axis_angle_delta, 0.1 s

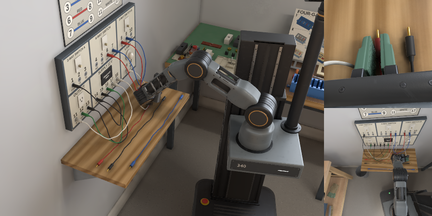R -224 -479 22, -83 17 -53, 21 98 0, 11. Base. Camera 1388 -236 1213, -78 -10 -62, -15 99 3

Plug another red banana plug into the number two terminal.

position: 0.0 0.0 0.5; rotation: 0.12 -0.97 0.19 0.1; gripper: 0.0
base: 0.0 0.0 0.0
